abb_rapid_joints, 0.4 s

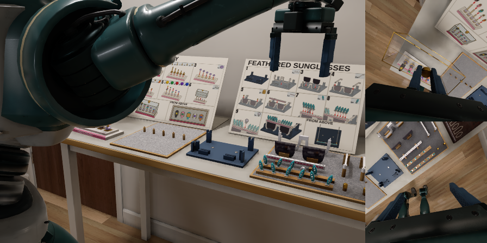R joints 125 44 -109 86 -66 97 -141, 489 -257 297, 0 0 -100, 0 -100 0, 110. L joints 97 83 -83 94 -88 105 -126, 394 500 206, 0 0 -100, 68 -73 0, 21. Torso joints 333. Base. Camera -120 -647 376, 58 76 -28, 79 -61 1
T_ROB_R: MoveAbsJ [124.8,43.9,-109.5,85.7,-66.0,97.5,-140.8], vmax, fine, tool0;
T_ROB_R: g_MoveTo 110.0;
T_ROB_L: MoveAbsJ [97.3,83.2,-82.5,93.7,-88.0,104.5,-126.1], vmax, fine, tool0;
T_ROB_L: g_MoveTo 21.0;
Set_torso [333.3];
Set_base [0.0,0.0,0.0];

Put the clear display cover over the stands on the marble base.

T_ROB_R: MoveAbsJ [124.8,43.9,-109.5,85.8,-66.0,97.4,-140.8], vmax, fine, tool0;
T_ROB_L: MoveAbsJ [98.6,93.1,-78.8,111.9,-82.9,108.3,-121.1], vmax, fine, tool0;
T_ROB_L: g_MoveTo 12.0;
Set_base [0.0,0.1,0.0];
